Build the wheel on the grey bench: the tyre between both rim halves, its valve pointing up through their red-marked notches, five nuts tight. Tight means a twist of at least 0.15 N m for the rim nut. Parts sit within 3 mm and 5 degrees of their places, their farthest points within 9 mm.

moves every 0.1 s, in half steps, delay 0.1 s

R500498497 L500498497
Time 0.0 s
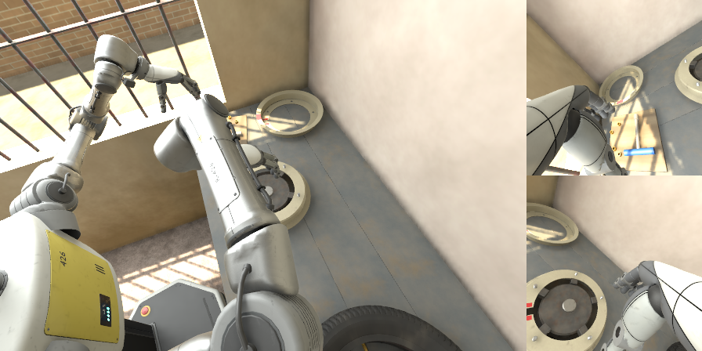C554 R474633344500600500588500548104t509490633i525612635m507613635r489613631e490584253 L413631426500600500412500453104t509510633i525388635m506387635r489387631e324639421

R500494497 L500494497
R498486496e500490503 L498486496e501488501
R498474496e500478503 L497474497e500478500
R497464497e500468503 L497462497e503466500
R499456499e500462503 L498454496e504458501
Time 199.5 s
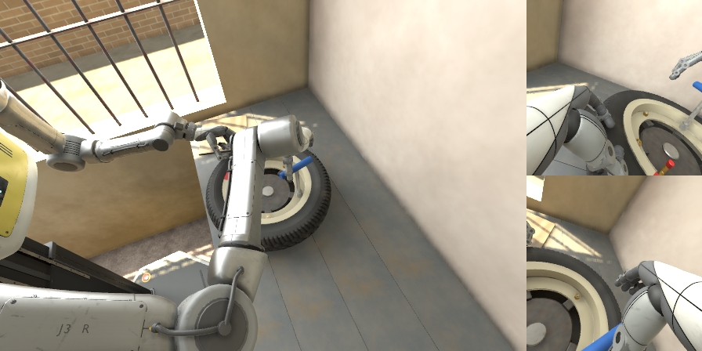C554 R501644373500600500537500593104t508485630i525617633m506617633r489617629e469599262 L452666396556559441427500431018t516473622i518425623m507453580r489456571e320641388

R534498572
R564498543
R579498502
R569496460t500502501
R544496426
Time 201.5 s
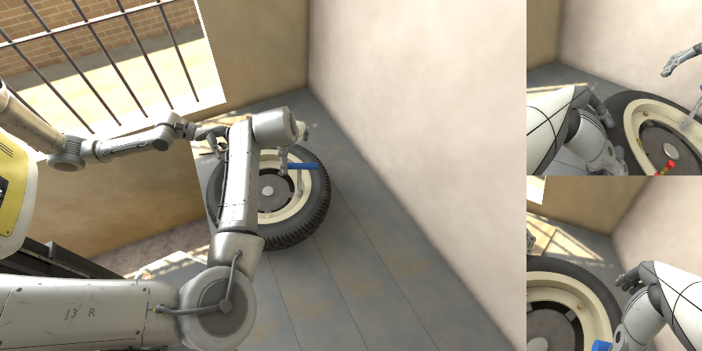C554 R503644377500600500537500593104t508484630i525617633m506617633r489617629e469598268 L452666396556559441427500431018t516473622i518425623m507453580r489456571e320641388

R553496543t500502500
R548496522
R524496506t501504501
hold
Rt501505502
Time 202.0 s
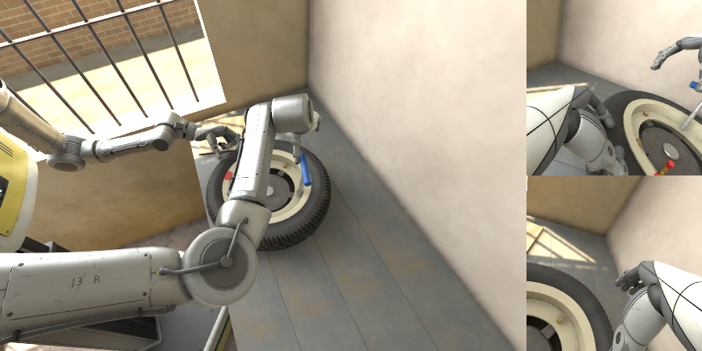C554 R510644381500600500538500593104t508483630i525617633m506617633r489617629e470594276 L452666396556558441427500431018t516473622i518425623m507453580r489456571e320641388

hold
R503498500t501506502
R488498495t501507502
R464496489t501508502
R454486482500494500500
R462468479500490500500t500499500
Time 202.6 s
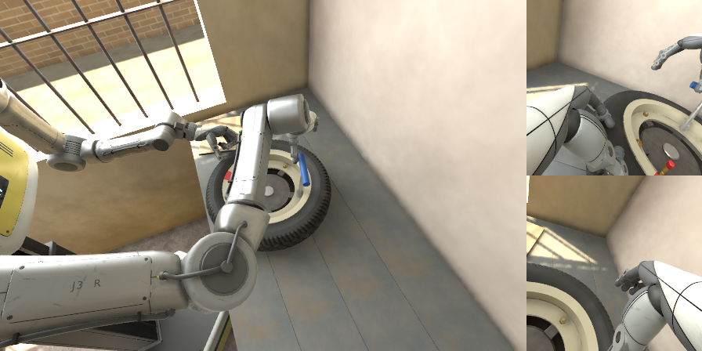C554 R504643380501600500536500593104t509490632i525617633m506617633r489617629e469596272 L452666396556558441427500431019t516474622i518425623m507453580r489456571e320641388

R476462467500482500500t499496499
R489466444500468500500
R501478422500456503500
R511490409500452503500
R512498419499458501500
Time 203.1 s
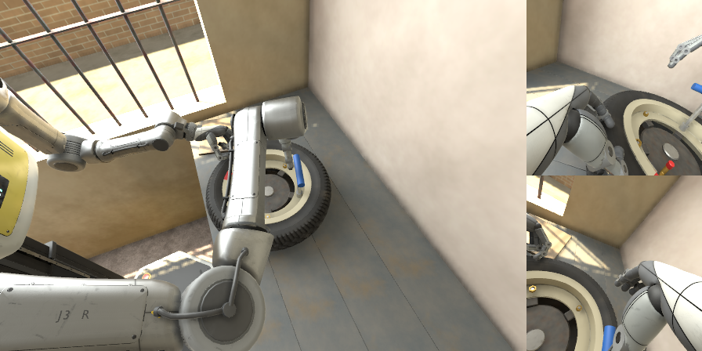C554 R502636366501600500510499599104t508486631i525617633m506617633r489617629e474589255 L452666396556558441427500431018t516474622i518425623m507453580r489456571e320641388

R508500444499470501500
R503498470499482501500
R501498487
hold
hold
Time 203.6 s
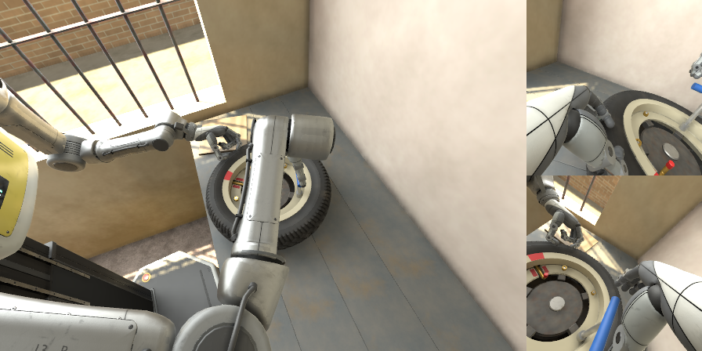C554 R504636356501600500491500600104t508486631i525617633m506617633r489617629e475586250 L452666396556559441427500431018t516474622i518425623m507453580r489456571e320641388

hold
R499512499
R499524499
R499526499
R497520500
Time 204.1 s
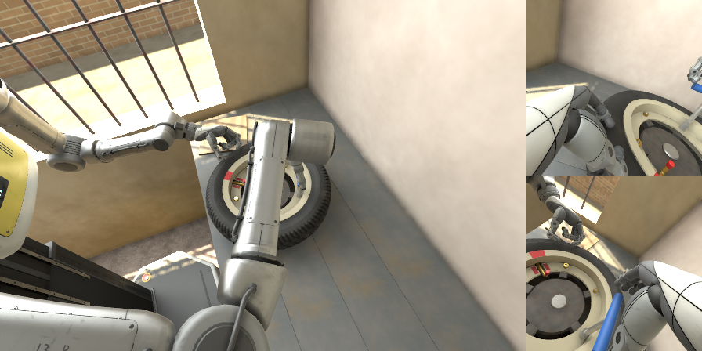C554 R504640356500600500491500600104t508486631i525617633m506617633r489617629e474588250 L452666396556559441427500431018t516474622i518425623m507453580r489456571e320641388

R497512500
R499504499
Lt499504501
Rt500501501i500498501m500499501r500499501
Rt500504503i500495503m500495503r500495502
Rt501508503i500492503m500492502r500492502
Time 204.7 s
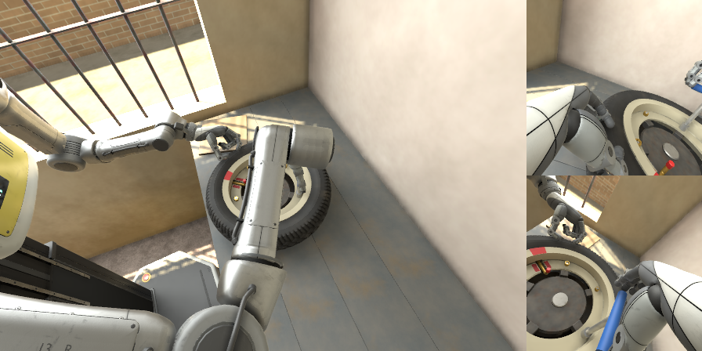C554 R504642356501600500491500600104t508486631i525616633m506617634r489617629e474589250 L452666396556559441427500431018t516474621i518425623m507453580r489456571e320641388

Rt501510502i500490502m500490501r500490501
Rt501509501m500490500 Lt499503502
Rt500498499m501500500r500494500
Rt499494499i500497500m500495501r500496500
Rt500505502i500494500m500493500r500493500
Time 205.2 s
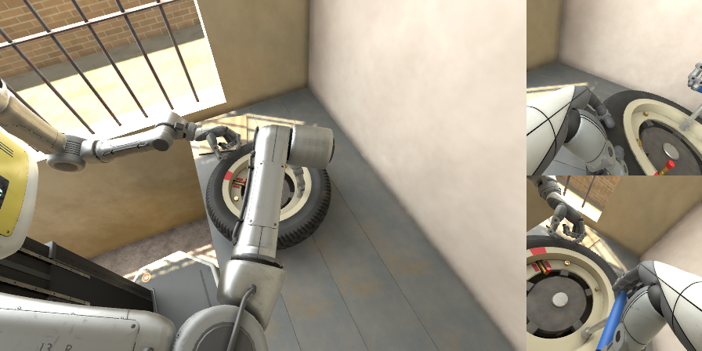C554 R504642356501600500491500600098t509493633i525604636m507609635r489604631e474589250 L452666396556559441427500431018t516474622i518425623m507453580r489456571e320641388

Rt500514503i500491500m500491500r500494500
Rt500521504i500490501m500492500
Rt500518503m500490500
Rt499516502i500495500m500487500r500498500
R499502499t499515502
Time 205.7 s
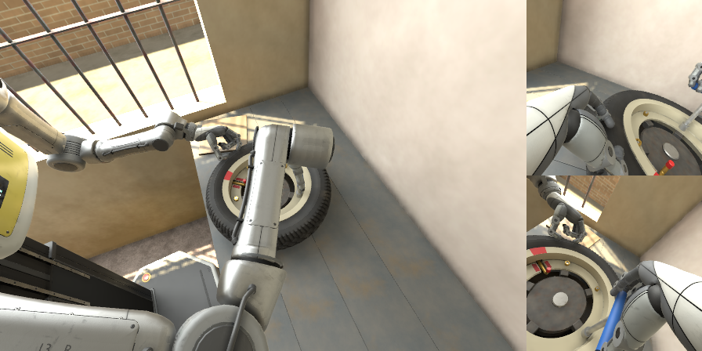C554 R504642355501600499491501600089t509495634i525592637m506608635r489598631e474589250 L452666395556559441427500431018t516473622i518425623m507453580r489456571e320641388

Rt499515502
R500502497t499515502
R500502497t499515502
R498502496t499514502
Rt498514502m500486500
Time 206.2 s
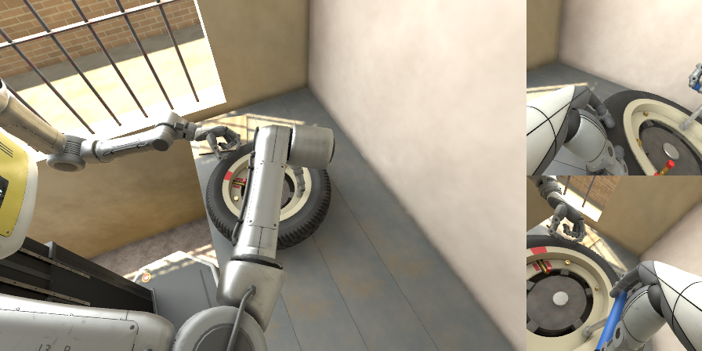C554 R504642355501600500491500600088t510495634i525590636m506609635r489596631e474589250 L452666396556559441427500431018t516473622i518425623m507453580r489456571e320641388

Rt498514502
Rt498514502
Rt498514502
R499500499t498514502
R499488499t498514502
R499474499t498514502e507482498
R500456500t498514502
R494448503t498514502
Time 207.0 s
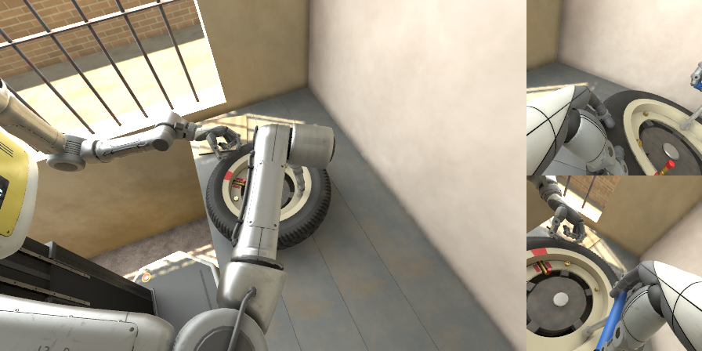C554 R504639355500600500491500600088t509495634i525590636m506608635r489596631e475586249 L452666396556559441427500431019t516474622i518425623m507453580r489456571e320641388

R470454521t498514502
R444466540500498500500t497514502
R426482554t497514502
R419494561497498500500t497514502
R416500561t497514502
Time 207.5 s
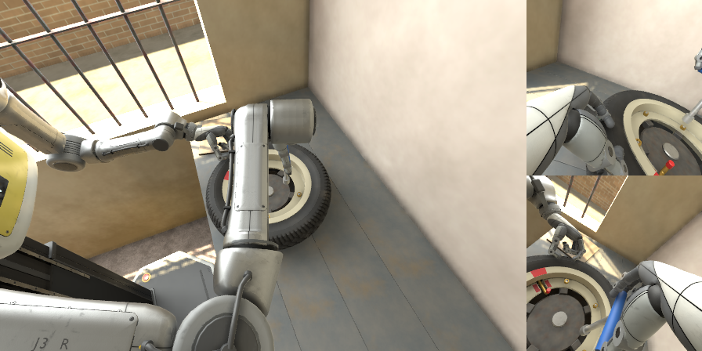C554 R491630364500600500490500599088t509495634i525590636m506608635r489596631e476586256 L452666396556559441427500431018t516473622i518425623m507453580r489456571e320641388

R416498561t497514502
R415500560500498500500t497514501
R416500559t497514501
R427508552t497513501
R442516542t496513502
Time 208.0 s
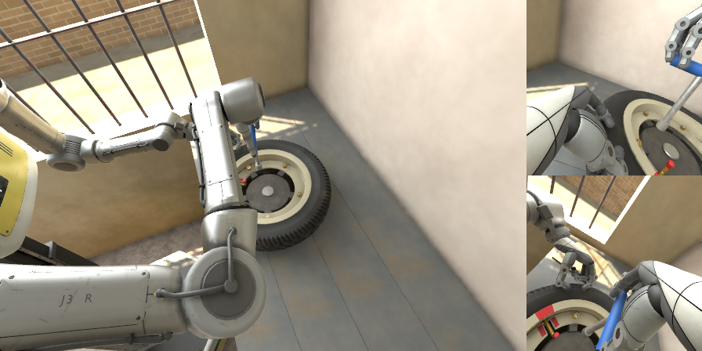C554 R469631381500600498489502599088t510495634i525590636m507608635r489596631e472591271 L452666396556559441427500431018t516473622i518425623m507453580r489456571e320641388

R467524521t496513502m500485500
R489524506500500500500t497515501i500499500m500484500r500499500
R499516499t497515501r500498500
Rt497515501
Rt496515501
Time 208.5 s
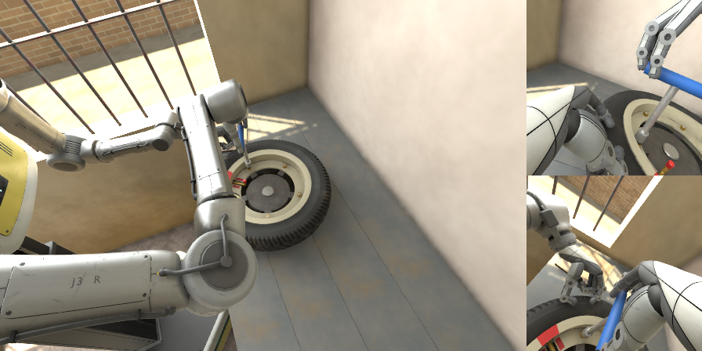C554 R463637385501600498489502599087t510495634i525589636m507608635r489595631e469595275 L452666396556558441427500431018t516474622i518425623m507453580r489456571e320641388

Rt496514501
R499498499500498497500t496514502
R498500496501492496500t496514502
R500504494503488494500t496514502
R500506494501492496500t496515501m501484500
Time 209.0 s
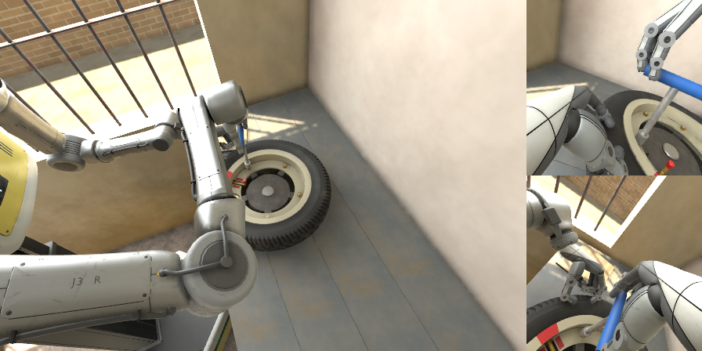C554 R463637385503600498485502599087t509495634i525589636m507608635r489594631e470595274 L452666396556558441427500431018t516473622i518425623m507453580r489456571e320641388

R499506499t496515501
Rt496515501
R499500501t496515502
R501500499500502500500t496515502
R504500496500504500500t496515502
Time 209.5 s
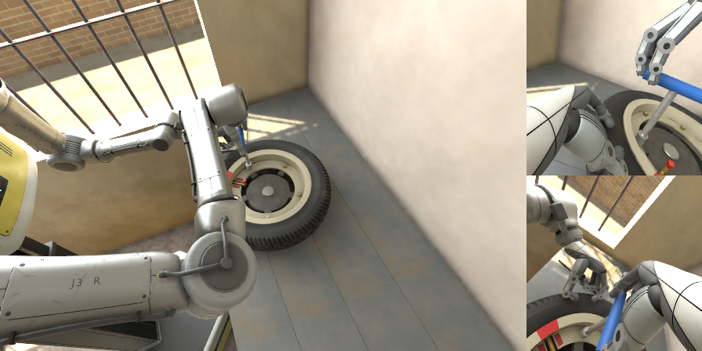C554 R463638385504600499483502598088t509494634i525589636m508607635r489594631e469595274 L452666396556558441427500431018t516473622i518425623m507453580r489456571e320641388

R500500494500504500500t496516502
R493500496500504500500t496516502
R492500500500504500500t496515502
R493500505500504500500t496515502
R503502506500504500500t496516502
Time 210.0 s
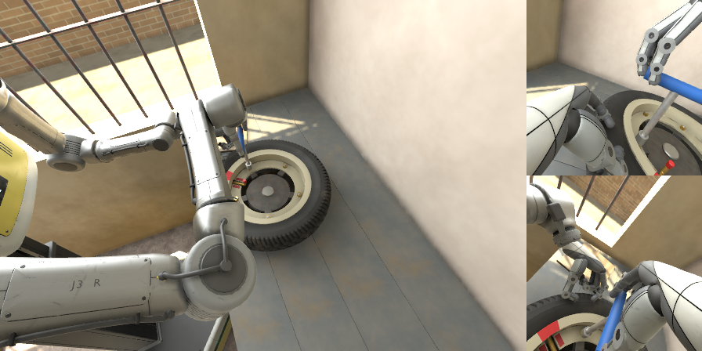C554 R462638385504600499487502599088t509494634i525589636m508607635r489594631e469596274 L452666396556558441427500431018t516473622i518425623m507453580r489456571e320641388

R513502501500504500500t496516502m499486501
R508500494500504500500t497517502
R500500489500504500500t497517502m499486500
R490502493501504499500t496515501m500485500
R483502501500504500500t496514501m500483500
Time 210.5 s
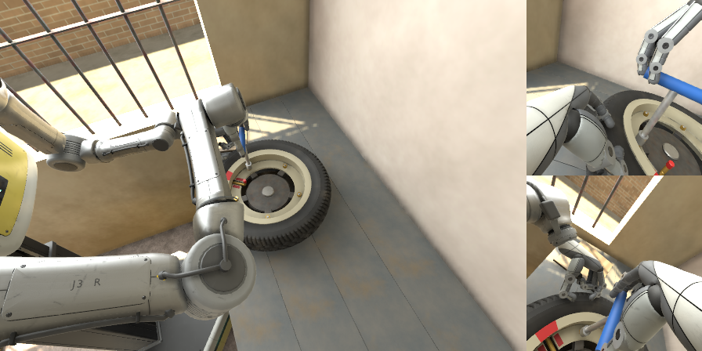C554 R463638384504600498490502600087t510495634i525589636m507608636r489594631e468597273 L452666396556558441427500431018t516473622i518425623m507453580r489456571e320641388

R493502507500504500500t496514501
R509502511500504500500t496514502
R510504504t496515502m500485500
R501508493t497517502m500487500
Rt497517502
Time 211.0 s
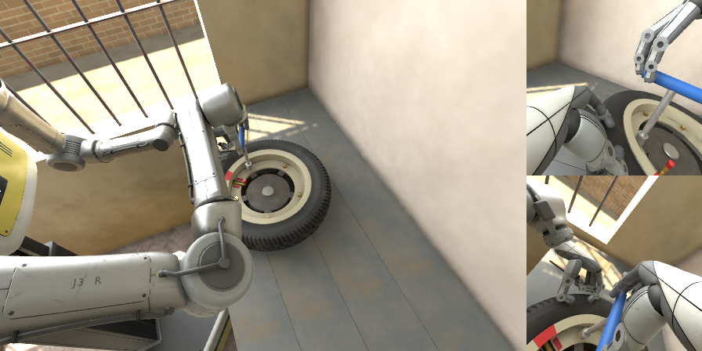C554 R463639386504600498493502600088t509493633i525589636m507606636r489594631e468597274 L452666396556558441427500431018t516473622i518425623m507453580r489456571e320641388

Rt497517502m500486500
R500506497t496515502
Rt496515502
R500504497t496515502
R500492497t497516502
R500482497t497516502
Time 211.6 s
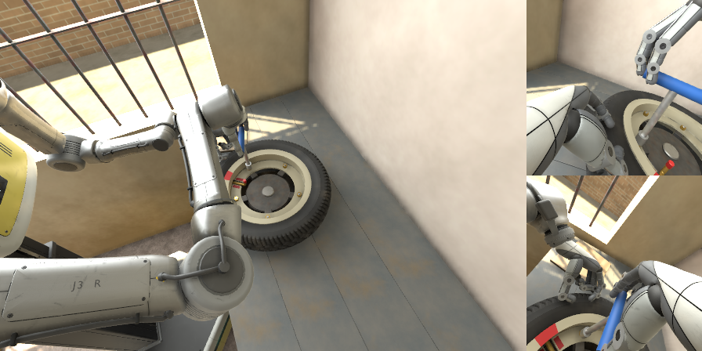C554 R463638385504600499493502600088t509494634i525589636m507608636r489594631e468597274 L452666396556558441427500431018t516473622i518425623m507453580r489456571e320641388

R501482499t497515501
Rt497515501m500484500
Rt497515501
Rt496515502
R499496499500498500500t497514502m499485500
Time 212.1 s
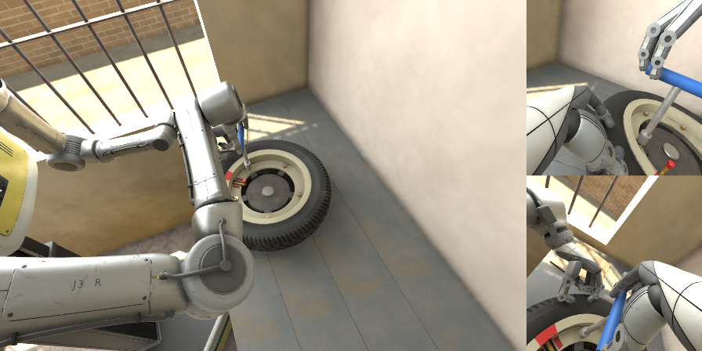C554 R463637385504600498493502600087t510495634i525589636m507608636r489594631e468596274 L452666396556558441427500431018t516474622i518425623m507453580r489456571e320641388

R500500497503488500500t497514502
R500502497504482501500t497514502
R500504497504486501500t497515502m500484500
R499504499t497515502
R499506499t497515501
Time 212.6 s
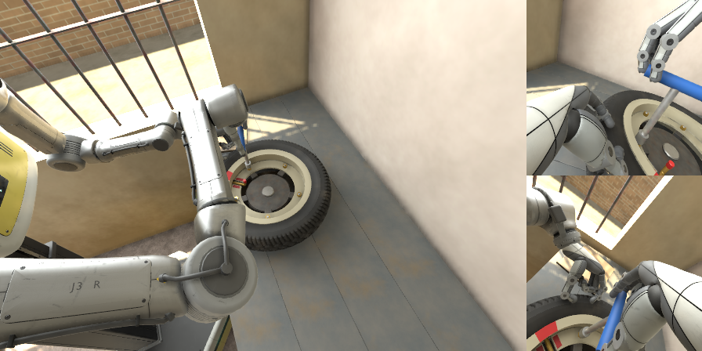C554 R463638385504600501483499599088t509495634i525589636m507608636r489594631e469596273 L452666396556558441427500431018t516473622i518425623m507453580r489456571e320641388

R499504499t496515501
R500502497t496515501
Rt496515502
R497500497500502500500t496515502
R494500497500504500500t496515502
R496500502500504500500t496515501
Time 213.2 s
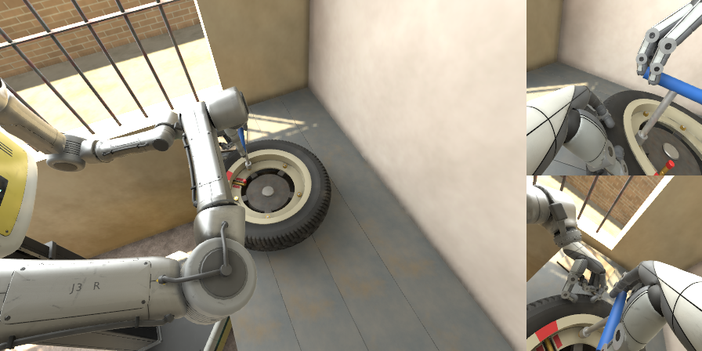C554 R462639385504600501485499599087t509495634i525589636m507608636r489594631e469597272 L452666396556558441427500431018t516473622i518425623m507453580r489456571e320641388

R502502504500504500500t496515501
R507502501500504500500t496515502
R508500497500504500500t496515502
R500500492500504500500t496515502m500485500
R488502492500504500500t496515502
